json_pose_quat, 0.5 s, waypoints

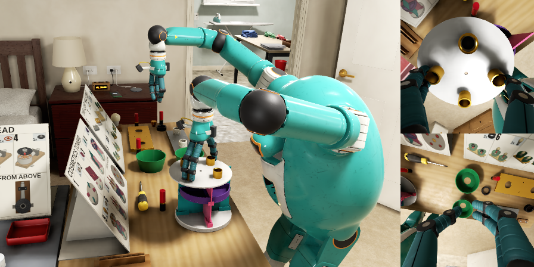R 449 -390 1101, 0 1 -100, 23 -97 0, 18, tips 0 -18 145, 12 17 146, -12 17 147. L 378 61 1020, -2 -1 -100, -70 -71 2, 126, tips 0 75 145, 12 -75 145, -12 -72 146. Base. Camera 628 1048 1524, -22 -90 -37, -97 23 3
{"right": {"position": [0.449, -0.390, 1.101], "rotation": [0.003, -0.993, -0.114, -0.002], "gripper": 0.018, "thumb": [0.000, -0.018, 0.145], "index": [0.012, 0.017, 0.146], "middle": [-0.012, 0.017, 0.147]}, "left": {"position": [0.378, 0.061, 1.020], "rotation": [0.006, 0.926, -0.378, -0.007], "gripper": 0.126, "thumb": [0.000, 0.075, 0.145], "index": [0.012, -0.075, 0.145], "middle": [-0.012, -0.072, 0.146]}, "base": [0.000, 0.000, 0.000]}

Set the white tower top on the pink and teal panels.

{"right": {"middle": [-0.012, 0.017, 0.146]}, "left": {"position": [0.351, 0.006, 1.018], "rotation": [0.003, 0.924, -0.382, -0.013], "gripper": 0.116, "thumb": [0.000, 0.037, 0.151], "index": [0.012, -0.044, 0.152], "middle": [-0.012, -0.044, 0.151]}}
